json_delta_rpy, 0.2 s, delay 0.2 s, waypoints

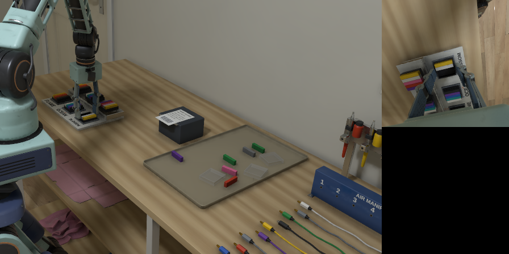R 394 389 809, 0 5 -100, -100 -7 0, 57. Base. Camera -224 -1047 1533, 54 71 -45, 81 -58 6

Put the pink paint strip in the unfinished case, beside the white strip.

{"arm": {"position": {"x": 0.9, "y": -2.2, "z": 24.6}, "rotation": {"roll": 0.0, "pitch": 0.0, "yaw": 0.5}, "grip": 0.44}, "base": {"forward": 0.0, "left": -0.3, "turn_left": 0.0}}
